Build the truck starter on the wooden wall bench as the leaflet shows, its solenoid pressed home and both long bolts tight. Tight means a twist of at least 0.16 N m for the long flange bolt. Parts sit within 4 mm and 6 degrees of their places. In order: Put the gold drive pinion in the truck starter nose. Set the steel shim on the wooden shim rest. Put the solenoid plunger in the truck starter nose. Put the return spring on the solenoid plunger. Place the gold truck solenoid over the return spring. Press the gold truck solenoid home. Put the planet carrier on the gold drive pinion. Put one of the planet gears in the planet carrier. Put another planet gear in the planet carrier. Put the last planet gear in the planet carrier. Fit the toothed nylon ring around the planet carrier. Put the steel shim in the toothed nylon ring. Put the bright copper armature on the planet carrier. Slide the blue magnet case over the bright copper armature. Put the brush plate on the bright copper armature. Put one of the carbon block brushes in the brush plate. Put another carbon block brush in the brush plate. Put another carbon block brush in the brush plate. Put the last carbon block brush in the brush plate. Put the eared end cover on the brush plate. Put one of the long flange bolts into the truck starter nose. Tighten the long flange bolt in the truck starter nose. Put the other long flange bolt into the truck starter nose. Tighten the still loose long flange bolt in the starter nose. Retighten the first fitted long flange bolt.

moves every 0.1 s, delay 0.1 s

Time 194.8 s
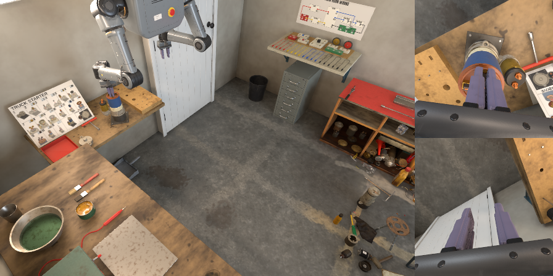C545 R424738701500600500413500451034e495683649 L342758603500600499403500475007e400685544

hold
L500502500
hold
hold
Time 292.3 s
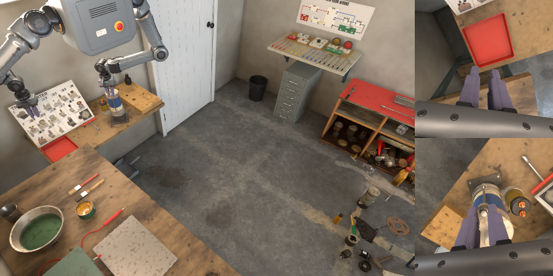C545 R343753599500600500405500469018e428687624 L258738527500600499594500533018e277644461

R500500499500448500500
R500500500500448500500
R500500500499448500500
R500500500499448500500
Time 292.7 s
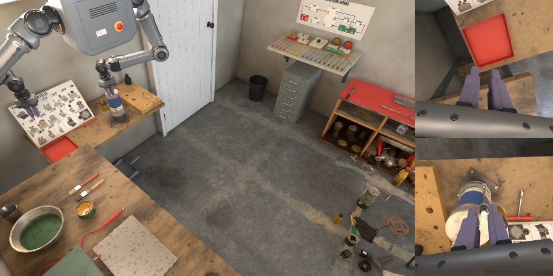C545 R343752599500600500457500410018e429687624 L258738527500600499594500533018e277644461

R500500500500448500500
R500500500500448500500
R500500500500447500500
R500500500500447500500
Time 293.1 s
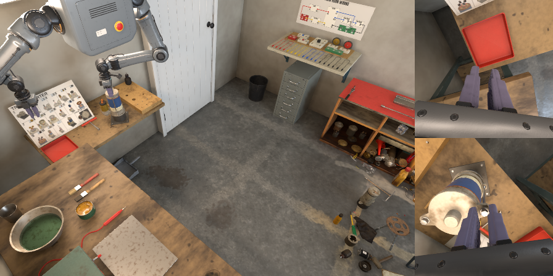C545 R343752599500600500535500406018e430687621 L258738527500600499594500533018e277644461

R500500500500448500500
R500500499500448500500
R500500500500448500500
R499500501500448500500
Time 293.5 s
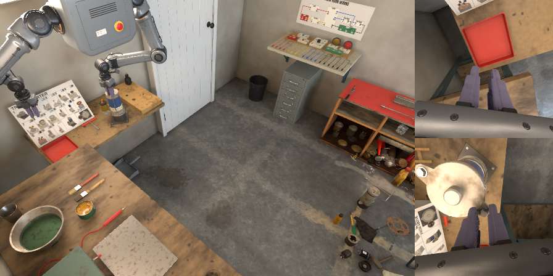C545 R343752599500600500595500470018e427688618 L258738527500600499594500533018e277644461

R499500500500448500500
R500500500500448500500
R501500500500460500500e488502494
R501500500500481500500
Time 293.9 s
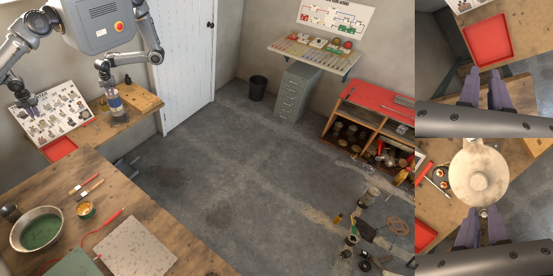C545 R343752599500600500593500536018e424689617 L258738527500600499594500533018e277644461

hold
hold
R500500499
hold
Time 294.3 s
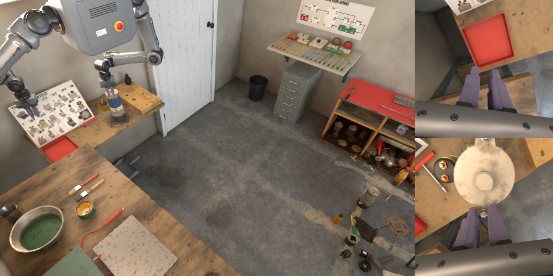C545 R343752599500600500589501545018e422689616 L258738527500600499594500533018e277644461

R500501500501502499500
R500502500501502499482
R499501500500501500500
hold
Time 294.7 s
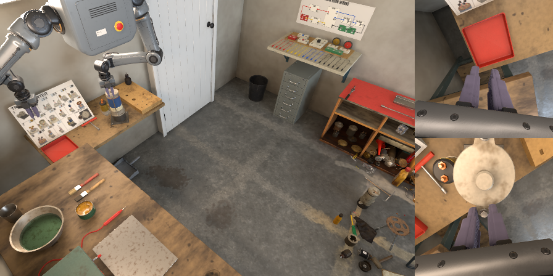C545 R343753599500600500590500543018e421689616 L258738527500600499594500533018e277644461

hold
hold
hold
R500500500500504500500
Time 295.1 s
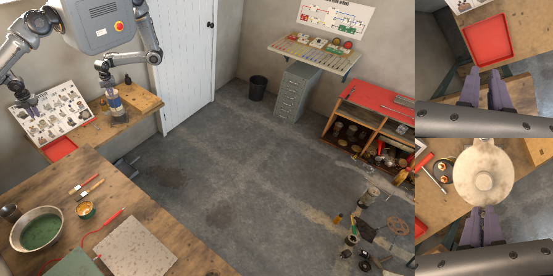C545 R343753599500600500590500543009e421689616 L258738527500600499594500533018e277644461

R500500500500523500500
R500500500500543500500
R499500499500552500500
R499500499500553500500
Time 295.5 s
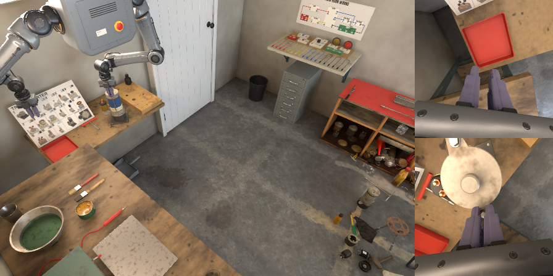C545 R343753599501600500599499490009e425688617 L258738527500600499594500533018e277644461

R499500499500553501500
R499500499500553501500
R499500500500554500500
R499500500500554500500
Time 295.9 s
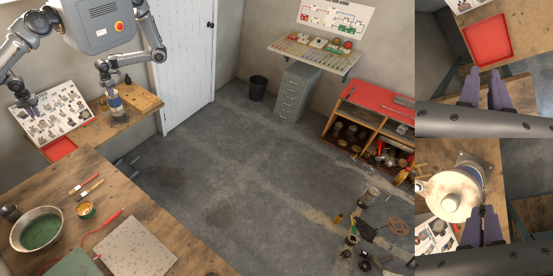C545 R343753599500600500568500427009e428688620 L258738528500600499594500533018e277644461

R498499500500553500500
R498499500500553500500
R498499500501553501500
R498499500501553501500
